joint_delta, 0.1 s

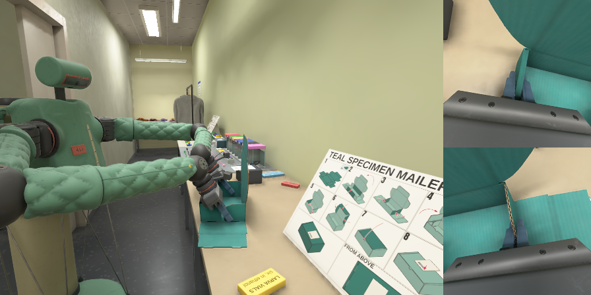R joints 86 50 -94 113 56 -67 62, 819 -188 20, 53 8 -84, 16 -99 0, 2. L joints 85 33 -93 112 45 -86 91, 802 42 34, 62 9 -78, 15 -99 1, 9. Torso joints 581. Base. Camera 918 -971 404, -15 97 -17, 99 15 -1

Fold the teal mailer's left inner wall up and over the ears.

R498501498502492504498498 L491494490493478501514498 T498 B500500500
